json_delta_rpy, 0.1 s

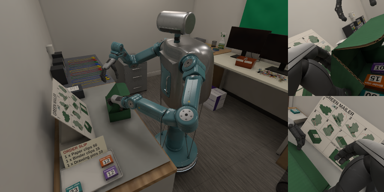R 517 -53 1032, -9 23 -97, 89 45 2, 80, tips 15 -1 124, 21 94 125, 4 94 125. L 504 125 924, 16 -48 -86, -77 49 -42, 52, tips 16 -13 124, 21 -80 125, 4 -81 126. Base. Camera 486 932 1493, -17 -83 -54, -98 21 -1

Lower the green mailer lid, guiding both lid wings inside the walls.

{"right": {"position": {"x": -0.3, "y": 12.6, "z": 1.1}, "rotation": {"roll": -2.4, "pitch": 2.1, "yaw": -2.1}}, "left": {"grip": 0.52}}
